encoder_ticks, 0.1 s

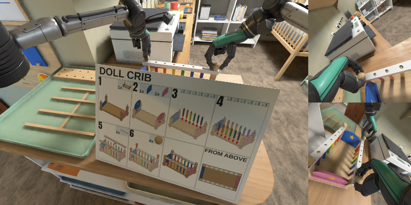R joints 102 17 -83 32 116 -75 -59, 693 -113 155, -2 1 -100, 31 95 0, 20, tips 14 29 124, 24 63 125, 6 66 125, -10 43 56, -22 42 51. L joints 111 29 -100 66 71 -62 52, 725 174 159, 1 0 -100, -99 -16 -1, 18, tips 16 -31 124, 25 -64 125, 6 -65 125, -10 -41 57, -21 -40 52. Torso joints 187. Base. Head 11 34. Camera 171 17 454, 68 16 -71, 19 -98 -4
3210,2238,1102,2415,3371,1195,1374,20,14,29,124,24,63,125,6,66,125,-10,43,56,-22,42,51,3305,2381,908,2793,2855,1340,2640,18,16,-31,124,25,-64,125,6,-65,125,-10,-41,57,-21,-40,52,187,0,0,2048,2178,2439

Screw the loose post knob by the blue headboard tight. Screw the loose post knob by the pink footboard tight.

3209,2237,1102,2414,3371,1195,1374,5,16,44,120,23,57,123,6,58,122,-10,43,55,-21,41,51,3270,2418,968,2774,2959,1415,2331,3,18,-61,111,21,-48,119,5,-51,119,-10,-41,56,-21,-40,52,187,0,0,2048,2177,2439
